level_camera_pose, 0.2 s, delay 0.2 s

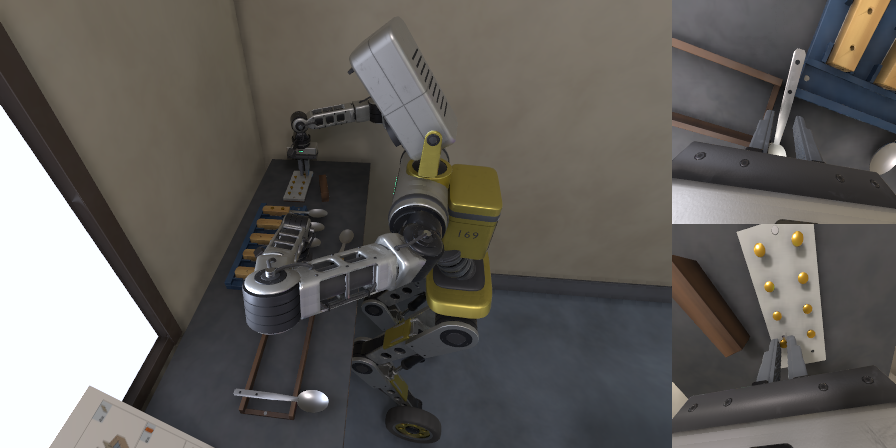R -146 744 1161, 0 100 0, -99 0 13, 10. L -140 744 603, -15 99 0, 0 0 100, 28. Base. Camera 792, -2 66 75, 100 3 0
R464686540500600500401500513010 L465686401485599500500500600028 B500500500

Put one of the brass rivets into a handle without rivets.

R460677527500600500401500513000
